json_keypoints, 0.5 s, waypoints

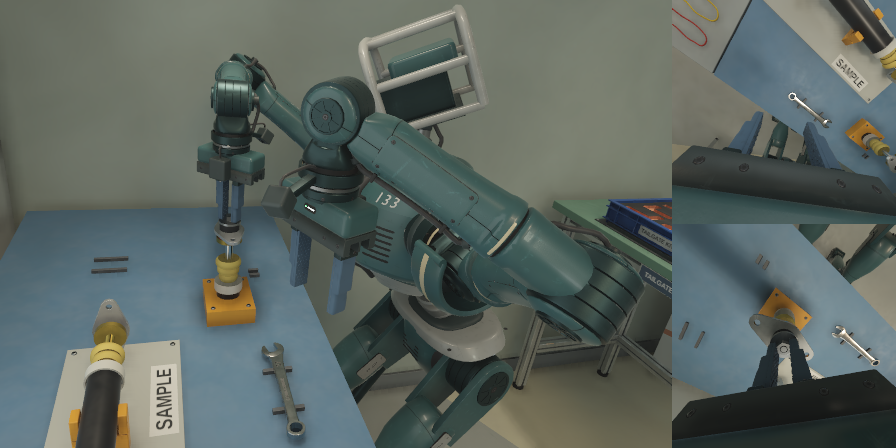R 362 -85 205, 1 0 -100, -68 73 0, 17. L 361 309 282, 1 -1 -100, 30 -95 1, 57. Base. Camera 589 779 603, -42 -81 -41, -90 42 10
{"right": {"points": [361.4, -84.7, 325.2, 374.7, -98.1, 205.2, 349.8, -71.3, 205.1]}, "left": {"points": [359.2, 309.8, 401.7, 372.1, 271.7, 282.3, 349.0, 345.5, 281.2]}, "base": [0.0, 0.0, 0.000]}

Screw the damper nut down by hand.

{"right": {"points": [361.1, -85.6, 325.0, 354.8, -101.5, 205.0, 367.7, -69.5, 205.0]}, "left": {"points": [358.9, 309.7, 401.9, 371.9, 271.5, 282.4, 348.8, 345.3, 281.4]}}
